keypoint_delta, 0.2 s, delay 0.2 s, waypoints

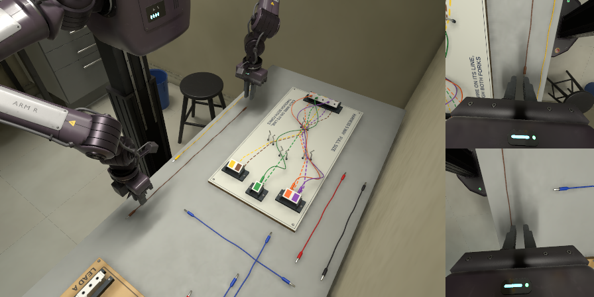R -243 696 453, 3 100 3, 80 0 -60, 15. L 96 694 922, -3 100 -3, -80 0 60, 14. Base. Camera 772, -1 74 68, 100 1 0

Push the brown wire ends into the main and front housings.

R466524499495500493495500492 L476524493506500508506501508 B500500500
